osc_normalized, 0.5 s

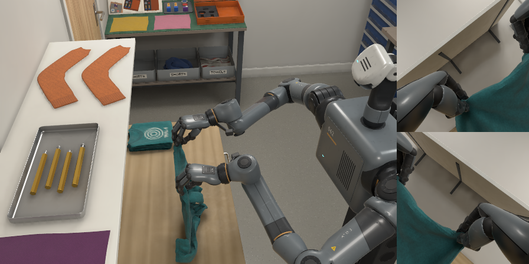R 571 -318 320, 58 1 -81, 81 2 58, 0, tips 16 38 124, 24 51 125, 6 52 125, -13 47 121. L 596 -102 321, 57 -14 -81, -79 19 -59, 1, tips 16 -37 124, 24 -54 126, 6 -54 126, -13 -48 121. Base. Camera 732 770 1273, -16 -75 -64, -97 22 -2

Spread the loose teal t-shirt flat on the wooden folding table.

[-0.022, -0.136, 0.603, -0.013, -0.297, -0.040, 1.00, 0.000, 0.000, 0.000, 0.000, 0.000, 0.000, 0.000, 0.000, 0.000, 0.000, 0.000, 0.000, -0.010, -0.112, 0.597, -0.080, -0.277, -0.039, 1.00, 0.000, 0.000, 0.000, 0.000, 0.000, 0.000, 0.000, 0.000, 0.000, 0.000, 0.000, 0.000, 0.000, 0.000, 0.000]
